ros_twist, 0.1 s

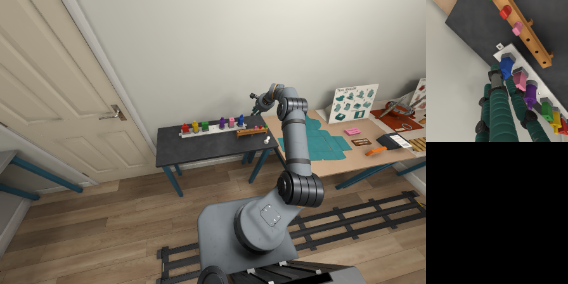R 755 -270 200, 48 2 -88, -88 -4 -48, 31. Base. Head -9 52. Camera 14 156 882, 61 -10 -79, -16 -99 0

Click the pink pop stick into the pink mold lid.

twist: {linear: {x: -0.095, y: -0.069, z: -0.153}, angular: {x: -0.02, y: 0.07, z: -0.06}}
gripper: {position: 0.031}
cmd_vel: {linear: {x: 0.000, y: 0.000}, angular: {z: 0.00}}
head: {pan: 0.00, tilt: 0.00}
